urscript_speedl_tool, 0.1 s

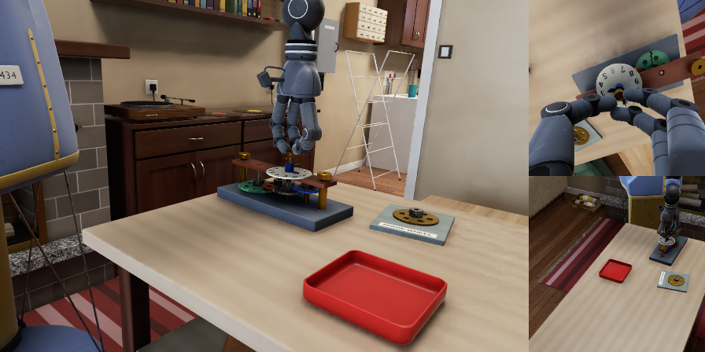R 68 156 774, 1 100 0, -38 0 93, 0, tips 0 -11 158, 15 18 161, -15 1 155. Camera 278, 1 26 97, 100 -4 0

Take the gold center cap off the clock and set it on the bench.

speedl(in_tool([-0.005, 0.004, -0.025, 0.00, 0.00, 0.00]), a=5)
rq_move(255)
set_thumb([0.000, -0.028, 0.025])
set_index([0.000, 0.026, 0.016])
set_middle([0.000, 0.024, 0.018])
